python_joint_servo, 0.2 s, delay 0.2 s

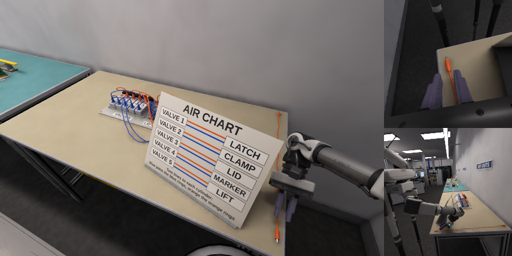R joints 64 102 -114 105 -55 106 -146, 535 -141 44, -77 0 -64, 0 100 0, 21. Torso joints 656. Base. Camera 246 32 592, 67 29 -69, 39 -92 0
arm.servo_j([1.121, 1.789, -1.985, 1.830, -0.961, 1.854, -2.555])
arm.gripper.move(0.021)
torso.move(0.656)
base.move(0.000, 0.000, 0.000)

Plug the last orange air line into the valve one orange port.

arm.servo_j([1.162, 1.791, -1.992, 1.911, -0.988, 1.830, -2.544])
